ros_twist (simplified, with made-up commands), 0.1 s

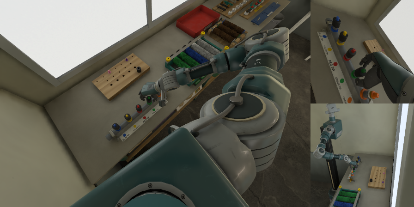R 382 -186 108, 1 0 -100, 72 69 0, 45, tips 15 17 124, 24 77 126, 6 77 126, -10 41 65, -22 40 59. Base. Head -34 66. Camera 101 -39 753, 33 -23 -91, -57 -82 0

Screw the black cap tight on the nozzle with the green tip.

twist: {linear: {x: -0.002, y: -0.001, z: 0.009}, angular: {x: 0.00, y: 0.06, z: 0.80}}
gripper: {position: 0.045}
thumb: {thumb_x: 0.000, thumb_y: 0.000, thumb_z: 0.000}
index: {index_x: 0.000, index_y: 0.000, index_z: 0.000}
middle: {middle_x: 0.000, middle_y: 0.000, middle_z: 0.000}
ring: {ring_x: 0.000, ring_y: 0.000, ring_z: 0.000}
little: {little_x: 0.000, little_y: 0.000, little_z: 0.000}
cmd_vel: {linear: {x: 0.000, y: 0.000}, angular: {z: 0.00}}
head: {pan: 0.00, tilt: 0.00}
